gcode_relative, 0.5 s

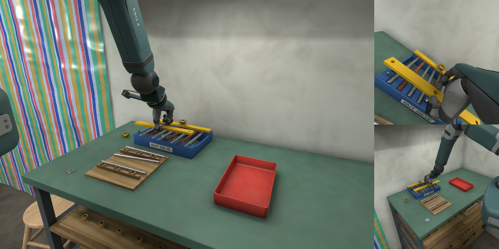R 645 -178 82, 10 7 -99, 90 -44 6, 8, tips 18 29 108, 18 62 109, 6 44 63. Base. Camera -113 -331 393, 93 8 -36, 9 -100 0

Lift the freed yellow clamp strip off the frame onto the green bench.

G91 G1 X-14.0 Y-4.9 Z29.8 A-0.5 B0.2 C0.0 S0.0
